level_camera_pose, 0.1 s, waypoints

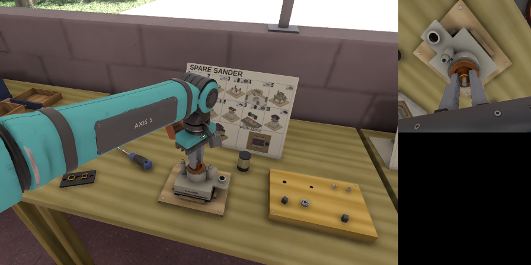R -3 476 487, 0 100 -1, -70 -1 -72, 17. Camera 1434, 1 60 80, 100 -1 0
R499619372500600499430499428017

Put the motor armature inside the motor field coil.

R499620372499600500431500428029
